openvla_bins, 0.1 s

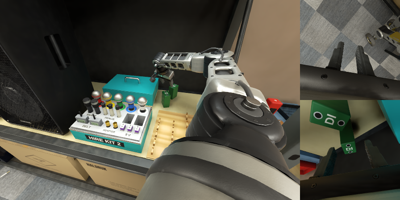R 116 -113 769, 31 45 83, -77 -40 50, 59. L -410 427 -92, -7 63 78, 97 -15 20, 26. Base. Head -58 37. Camera 1340, 0 -80 -60

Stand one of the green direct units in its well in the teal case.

136 126 134 126 131 130 136 128 128 128 128 128 128 60 128 128 128 128 128
